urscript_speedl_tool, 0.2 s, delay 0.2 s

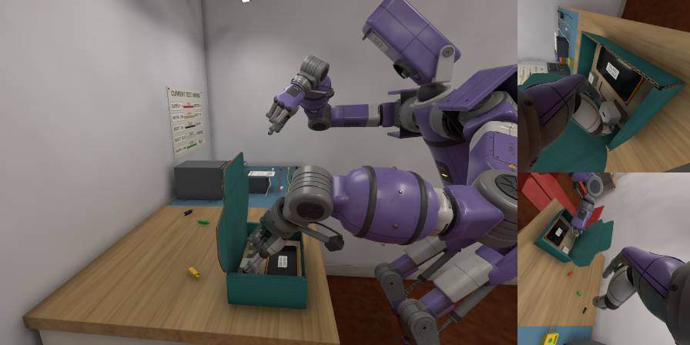R 47 75 786, -49 85 21, -40 0 -91, 28, tips 15 17 124, 15 76 125, 6 43 74, -10 40 66. L -24 317 475, -66 74 -8, -13 -22 -97, 23, tips 15 -21 124, 16 -73 125, 6 -45 63, -10 -43 55. Base. Camera 375, -1 25 97, 100 2 0

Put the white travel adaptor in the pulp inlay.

speedl(in_tool([0.000, 0.000, 0.000, 0.00, 0.00, 0.00]), a=5) # right
rq_move(182) # right
set_thumb([0.000, 0.000, 0.000]) # right
set_index([0.000, 0.000, 0.000]) # right
set_middle([0.000, 0.000, 0.000]) # right
set_ring([0.000, 0.000, 0.000]) # right
speedl(in_tool([0.000, 0.000, 0.000, 0.00, 0.00, 0.00]), a=5) # left
rq_move(235) # left
set_thumb([0.000, 0.000, 0.000]) # left
set_index([0.000, 0.000, 0.000]) # left
set_middle([0.000, 0.000, 0.000]) # left
set_ring([0.000, 0.000, 0.000]) # left
set_base([0.000, 0.000, 0.00])
